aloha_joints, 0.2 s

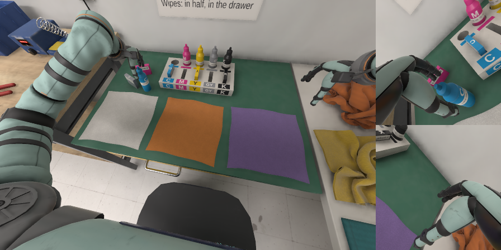R joints 122 96 -106 125 -126 65 -134, 519 -290 942, 0 0 -100, 100 0 0, 81, tips 13 -8 104, 18 86 105, 3 86 106. L joints 54 62 -19 110 85 -109 81, 581 292 908, 0 -1 -100, -100 -9 0, 62, tips 12 -2 105, 17 -76 106, 3 -76 106. Torso joints 151. Base. Head 10 48. Camera 196 14 1241, 45 12 -89, 17 -98 -4
[0.945, 1.083, -0.329, 1.920, 1.483, -1.905, 1.409, 0.77, 0.012, -0.002, 0.105, 0.017, -0.076, 0.106, 0.003, -0.076, 0.106, 2.137, 1.667, -1.858, 2.182, -2.207, 1.133, -2.347, 1.00, 0.013, -0.008, 0.104, 0.018, 0.086, 0.105, 0.003, 0.086, 0.106, 0.151, 0.000, 0.000, 0.000, 0.174, 0.839]

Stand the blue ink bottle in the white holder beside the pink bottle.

[0.910, 1.067, -0.331, 1.923, 1.437, -1.881, 1.392, 0.77, 0.012, -0.001, 0.105, 0.017, -0.076, 0.106, 0.003, -0.077, 0.106, 2.138, 1.668, -1.858, 2.184, -2.207, 1.135, -2.347, 1.00, 0.013, -0.008, 0.104, 0.018, 0.086, 0.106, 0.003, 0.086, 0.105, 0.151, 0.000, 0.000, 0.000, 0.174, 0.840]
